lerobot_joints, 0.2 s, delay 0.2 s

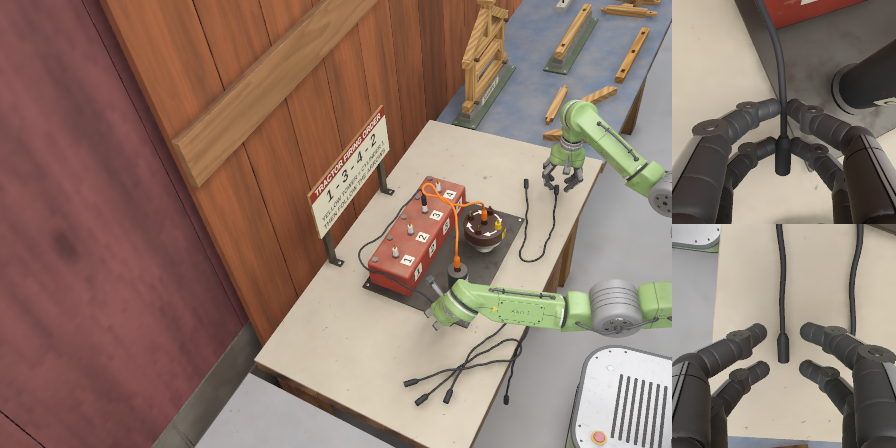R joints 24 -30 62 86 64 -148 30, 401 -325 55, 10 2 -99, 99 14 10, 26, tips 19 -21 147, 18 21 147, -18 21 147, -18 -21 147. L joints 14 -13 78 33 57 -99 75, 596 211 55, 36 -37 -85, -54 -83 13, 2, tips 19 8 147, 18 -10 147, -18 -12 146, -18 12 146. Torso joints 685. Base. Camera 271 1082 1423, 38 -57 -73, -90 -39 -16
{"right_j1.pos": 24.2, "right_j2.pos": -30.1, "right_j3.pos": 62.0, "right_j4.pos": 86.1, "right_j5.pos": 64.1, "right_j6.pos": -148.5, "right_j7.pos": 30.0, "right_grip.pos": 21, "right_thumb_x.pos": 18.5, "right_thumb_y.pos": -21.1, "right_thumb_z.pos": 146.8, "right_index_x.pos": 18.4, "right_index_y.pos": 21.2, "right_index_z.pos": 146.8, "right_middle_x.pos": -18.4, "right_middle_y.pos": 21.1, "right_middle_z.pos": 146.9, "right_ring_x.pos": -18.4, "right_ring_y.pos": -21.3, "right_ring_z.pos": 146.8, "left_j1.pos": 14.2, "left_j2.pos": -13.1, "left_j3.pos": 78.4, "left_j4.pos": 33.2, "left_j5.pos": 57.3, "left_j6.pos": -99.0, "left_j7.pos": 75.5, "left_grip.pos": 2, "left_thumb_x.pos": 18.6, "left_thumb_y.pos": 8.1, "left_thumb_z.pos": 147.3, "left_index_x.pos": 18.4, "left_index_y.pos": -10.1, "left_index_z.pos": 147.4, "left_middle_x.pos": -18.4, "left_middle_y.pos": -11.8, "left_middle_z.pos": 145.7, "left_ring_x.pos": -18.4, "left_ring_y.pos": 11.6, "left_ring_z.pos": 146.0, "t1.pos": 685.3, "forward.pos": 0.0, "left.pos": 0.0, "turn_left.pos": 0.0}

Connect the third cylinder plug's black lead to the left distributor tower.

{"right_j1.pos": 24.2, "right_j2.pos": -30.0, "right_j3.pos": 62.0, "right_j4.pos": 86.1, "right_j5.pos": 64.1, "right_j6.pos": -148.4, "right_j7.pos": 30.0, "right_grip.pos": 21, "right_thumb_x.pos": 18.5, "right_thumb_y.pos": -21.2, "right_thumb_z.pos": 146.8, "right_index_x.pos": 18.4, "right_index_y.pos": 21.5, "right_index_z.pos": 146.8, "right_middle_x.pos": -18.4, "right_middle_y.pos": 21.4, "right_middle_z.pos": 146.9, "right_ring_x.pos": -18.4, "right_ring_y.pos": -20.7, "right_ring_z.pos": 146.1, "left_j1.pos": 21.0, "left_j2.pos": -23.5, "left_j3.pos": 79.7, "left_j4.pos": 40.0, "left_j5.pos": 75.6, "left_j6.pos": -97.8, "left_j7.pos": 59.5, "left_grip.pos": 0, "left_thumb_x.pos": 18.6, "left_thumb_y.pos": -22.3, "left_thumb_z.pos": 127.7, "left_index_x.pos": 18.4, "left_index_y.pos": 32.9, "left_index_z.pos": 117.4, "left_middle_x.pos": -18.4, "left_middle_y.pos": 25.5, "left_middle_z.pos": 121.1, "left_ring_x.pos": -18.4, "left_ring_y.pos": -26.9, "left_ring_z.pos": 120.4, "t1.pos": 685.3, "forward.pos": -0.1, "left.pos": 0.0, "turn_left.pos": 0.0}
